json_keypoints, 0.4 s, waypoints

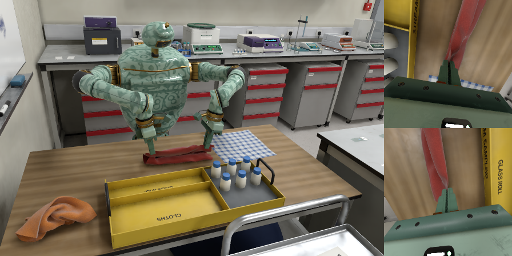R 634 -121 876, 0 18 -98, 100 -1 -1, 2. L 644 107 875, 0 -18 -98, -100 -1 1, 4. Base. Camera 1590 -311 1462, -84 31 -44, 32 94 5
{"right": {"points": [634.4, -141.6, 994.0, 622.9, -120.5, 876.0, 644.9, -120.6, 875.8]}, "left": {"points": [644.1, 129.4, 993.3, 631.9, 107.0, 875.5, 655.6, 107.3, 875.3]}, "base": [0.0, 0.0, 0.000]}

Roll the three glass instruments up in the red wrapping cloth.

{"right": {"points": [652.6, -143.3, 966.1, 641.1, -122.2, 848.0, 664.1, -122.4, 848.0]}, "left": {"points": [661.4, 129.7, 966.3, 649.9, 107.3, 848.4, 673.6, 107.7, 848.4]}}
